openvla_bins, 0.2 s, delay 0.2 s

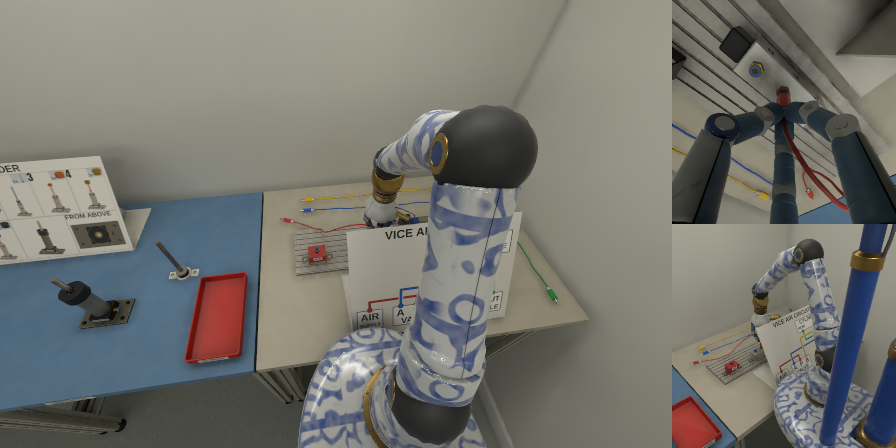R 120 26 789, 0 64 77, -93 29 -24, 2, tips 0 -9 147, 8 4 147, -7 5 147. Base. Head -8 50. Camera 734, 0 -64 -76

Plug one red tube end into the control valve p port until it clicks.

128 131 130 128 128 128 9 128 127 129 129 129 129 127 128 129 128 128 128 128 128
